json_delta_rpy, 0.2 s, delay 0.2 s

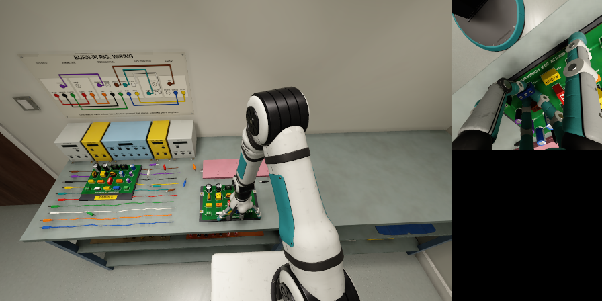R 416 100 31, 0 0 -100, 100 1 0, 10, tips 0 -14 147, 100 -33 140, 7 10 147, -7 10 147, -89 -29 145. Base. Camera 20 185 921, 66 -3 -75, -4 -100 0

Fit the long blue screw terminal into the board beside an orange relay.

{"arm": {"grip": 0.13, "thumb": {"thumb_x": 0.0, "thumb_y": -4.7, "thumb_z": 0.6}, "index": {"index_x": 0.8, "index_y": 0.2, "index_z": -1.2}, "middle": {"middle_x": 3.3, "middle_y": 4.9, "middle_z": -0.1}, "ring": {"ring_x": -3.2, "ring_y": 5.1, "ring_z": 0.7}, "little": {"little_x": -2.1, "little_y": -1.1, "little_z": -1.1}}}
